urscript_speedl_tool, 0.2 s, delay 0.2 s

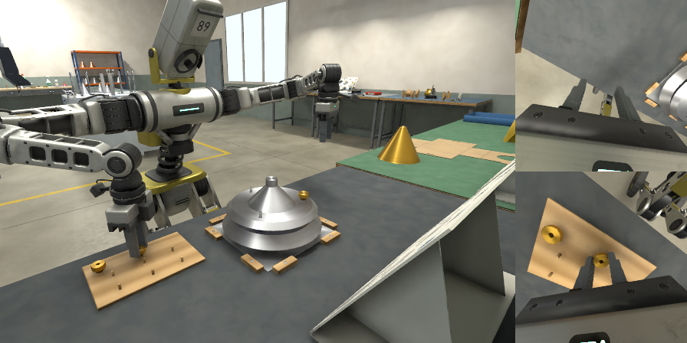R -277 376 549, 0 100 0, 9 0 100, 26. L 234 222 970, 0 100 0, -51 0 -86, 52. Base. Camera 1224, 0 34 94, 100 1 0

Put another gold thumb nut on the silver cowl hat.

speedl(in_tool([-0.009, 0.003, -0.113, 0.00, 0.00, -0.09]), a=5) # right
rq_move(255) # right
speedl(in_tool([0.000, 0.000, 0.000, 0.00, 0.00, 0.00]), a=5) # left
rq_move(135) # left
set_base([0.000, 0.000, 0.00])
